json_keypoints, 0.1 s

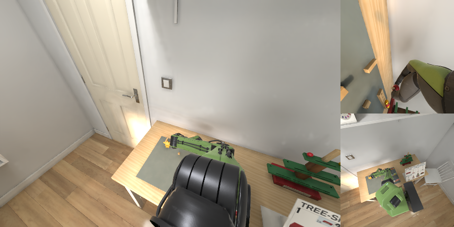R 125 -588 82, -85 -3 -52, 0 -100 6, 7, tips 15 30 125, 15 61 126, 6 45 64, -10 42 58. Base. Head -60 39. Camera 92 -75 766, 39 -68 -63, -87 -49 0
{"arm": {"points": [227.3, -584.1, 145.4, 125.2, -574.4, 81.6, 125.2, -601.7, 83.3], "thumb": [14.9, 30.5, 124.5], "index": [15.4, 60.8, 125.6], "middle": [6.4, 45.0, 64.3], "ring": [-9.8, 42.2, 57.6]}, "base": [0.0, 0.0, 0.000], "head": [-1.053, 0.677]}

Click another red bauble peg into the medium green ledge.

{"arm": {"points": [226.1, -594.9, 126.3, 126.0, -580.0, 61.1, 124.5, -599.9, 61.9], "thumb": [15.3, 40.0, 121.7], "index": [16.3, 52.2, 123.0], "middle": [6.3, 45.0, 64.1], "ring": [-9.8, 41.5, 58.4]}, "head": [-1.051, 0.677]}
